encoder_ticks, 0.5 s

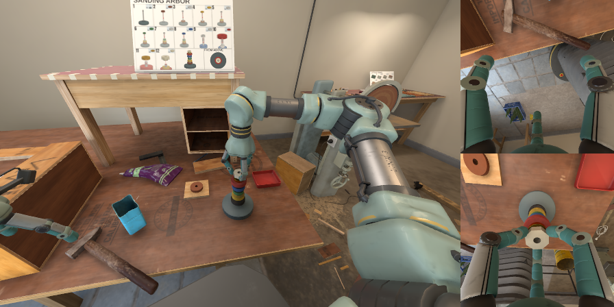R joints 112 47 -101 105 -110 112 -27, 472 -244 946, 0 0 -100, -66 -75 0, 35, tips 0 -25 146, 22 12 146, -22 13 146. L joints 110 56 -85 118 -117 130 -71, 398 268 986, 0 0 -100, 0 -100 0, 142, tips 0 82 147, 71 -41 147, -71 -41 147. Torso joints 245. Base. Head -25 33. Camera 107 -38 1301, 76 -35 -55, -42 -91 0
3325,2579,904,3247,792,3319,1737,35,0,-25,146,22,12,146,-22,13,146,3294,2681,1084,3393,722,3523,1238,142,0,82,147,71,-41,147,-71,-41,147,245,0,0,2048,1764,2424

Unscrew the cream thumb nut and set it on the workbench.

3374,2571,835,3249,843,3264,931,20,0,-15,142,9,4,140,-9,6,141,3294,2681,1085,3394,722,3523,1238,142,0,82,147,71,-41,147,-71,-41,147,245,0,0,2048,1764,2424
